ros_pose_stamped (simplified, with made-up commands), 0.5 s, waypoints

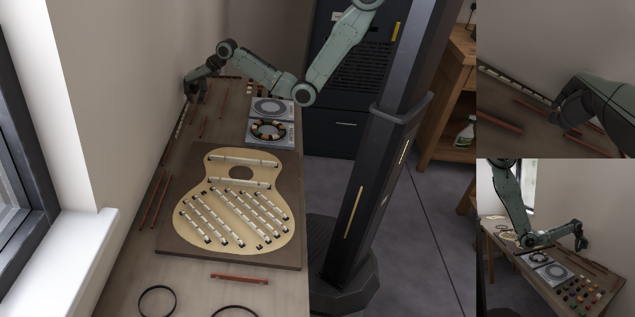R 618 232 60, -1 1 -100, 87 50 -1, 1, tips 20 41 149, 22 71 150, 8 52 89, -13 48 80. Base. Camera -423 1206 865, 50 -61 -61, -75 -66 5
pose: {position: {x: 0.6179, y: 0.2325, z: 0.0601}, orientation: {x: -0.502, y: -0.865, z: -0.001, w: 0.007}}
gripper: {position: 0.0010}
thumb: {thumb_x: 0.0197, thumb_y: 0.0414, thumb_z: 0.1491}
index: {index_x: 0.0215, index_y: 0.0708, index_z: 0.1500}
middle: {middle_x: 0.0077, middle_y: 0.0523, middle_z: 0.0894}
ring: {ring_x: -0.0134, ring_y: 0.0485, ring_z: 0.0799}
base: {forward: 0.0000, left: 0.0000, turn_left: 0.000}

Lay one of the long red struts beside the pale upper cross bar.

pose: {position: {x: 0.6244, y: 0.2299, z: 0.0170}, orientation: {x: -0.514, y: -0.858, z: -0.001, w: -0.002}}
gripper: {position: 0.0011}
thumb: {thumb_x: 0.0198, thumb_y: 0.0415, thumb_z: 0.1491}
index: {index_x: 0.0214, index_y: 0.0711, index_z: 0.1500}
middle: {middle_x: 0.0076, middle_y: 0.0523, middle_z: 0.0897}
ring: {ring_x: -0.0134, ring_y: 0.0485, ring_z: 0.0805}
base: {forward: -0.0001, left: 0.0000, turn_left: -0.001}
